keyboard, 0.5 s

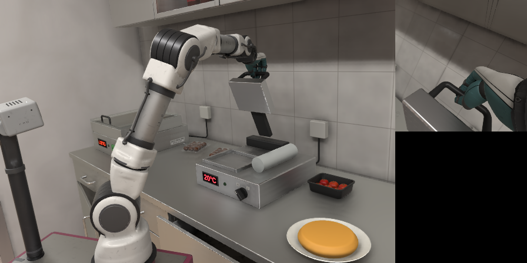R 222 147 1373, 17 87 46, 52 -48 71, 0, tips 19 42 124, 21 56 127, 5 44 122, -12 47 122. Camera 551, -2 25 97, 100 9 0

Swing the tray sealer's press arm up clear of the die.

> d2 r36 s40 j1 z40 thumb -3 -37 4 index 0 30 1 middle 0 30 3 ring -1 28 1
